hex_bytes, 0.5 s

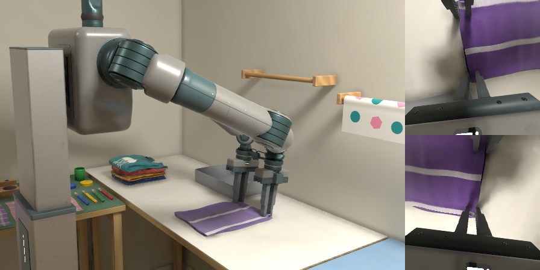R 238 614 1575, -12 99 -7, 82 14 55, 18. L 146 613 1713, -11 99 -8, -83 -14 -55, 18. Base. Camera 631, 0 20 98, 100 -1 0

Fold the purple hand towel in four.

7F87BD80B7FA8077FDEEA7F883D8018098017FFED5800800800
